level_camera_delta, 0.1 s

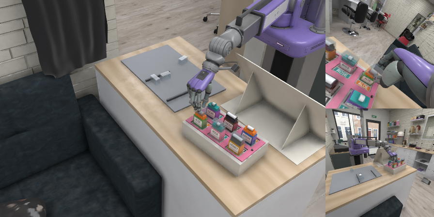R 149 830 974, 0 98 -21, -72 -14 -68, 20, tips 15 30 122, 24 66 123, 7 65 123, -8 28 68, -17 31 59. Base. Camera 1869, 1 65 76, 100 -1 0

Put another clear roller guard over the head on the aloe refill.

R499500498507499493485t500508498i500496499m500495498r500500499l501500501 B500500500
